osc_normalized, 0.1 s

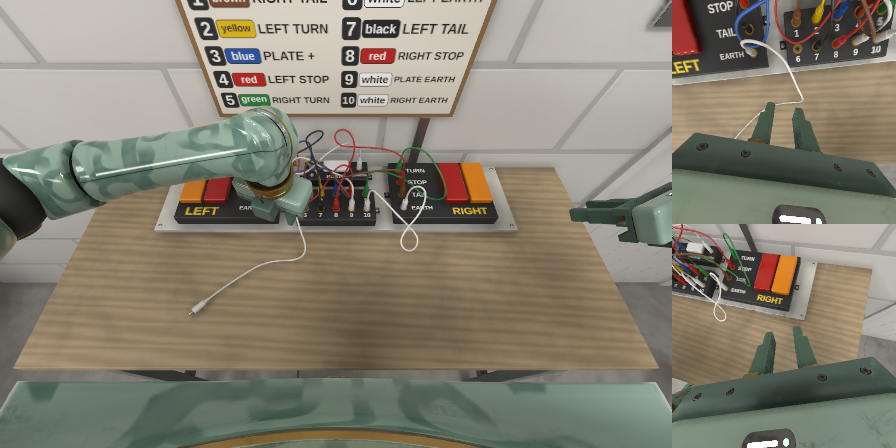R 386 -402 210, 56 24 -79, 41 -91 1, 26. L 421 99 146, 17 4 -98, -32 -94 -9, 26. Base. Head 0 57. Camera 107 0 606, 54 0 -84, 0 -100 0

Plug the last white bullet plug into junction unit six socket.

[0.000, 0.000, 0.000, 0.000, 0.000, 0.000, 0.53, -0.046, 0.057, -0.020, 0.049, 0.088, -0.033, 0.53, 0.000, 0.000, 0.000, 0.000, 0.000]
